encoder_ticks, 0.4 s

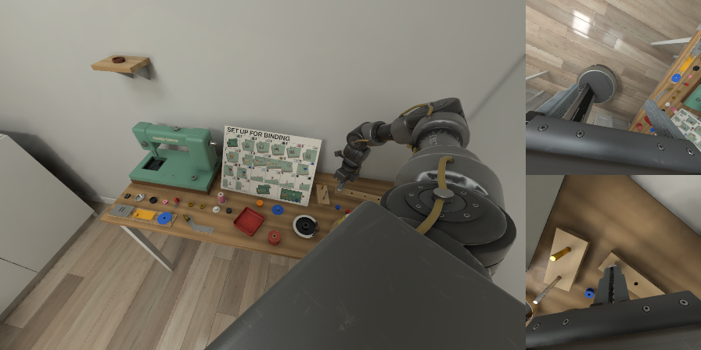R joints 69 78 -113 72 -47 8 -87, 334 -694 50, 0 0 -100, -8 -100 0, 4. L joints 151 40 -123 131 -69 40 -133, 380 280 482, 0 0 -100, 78 -62 0, 110. Torso joints 811. Base. Camera 112 -51 746, 53 -43 -73, -63 -78 0
2837,2933,761,2865,1511,2142,1058,4,3764,2506,651,3540,1268,2500,533,110,811,0,0,2048

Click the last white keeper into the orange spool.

2885,3017,789,2992,1445,2081,1068,0,3765,2507,651,3541,1268,2500,534,110,811,0,0,2048
